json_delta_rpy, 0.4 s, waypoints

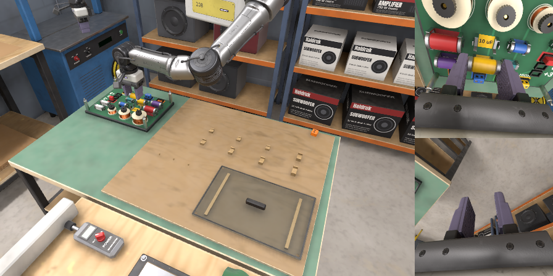R 310 -601 229, 0 0 -100, -38 -93 -1, 32. L 440 -146 101, 0 0 -100, 20 -98 0, 45. Base. Camera 1074 714 744, -60 -45 -66, -60 80 0

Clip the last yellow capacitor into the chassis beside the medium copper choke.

{"right": {"position": {"x": -0.2, "y": 0.3, "z": -0.2}, "rotation": {"roll": 0.1, "pitch": 0.0, "yaw": 0.0}}, "left": {"position": {"x": 3.2, "y": -2.6, "z": -15.0}, "rotation": {"roll": 0.0, "pitch": 0.0, "yaw": 1.0}, "grip": 0.37}}
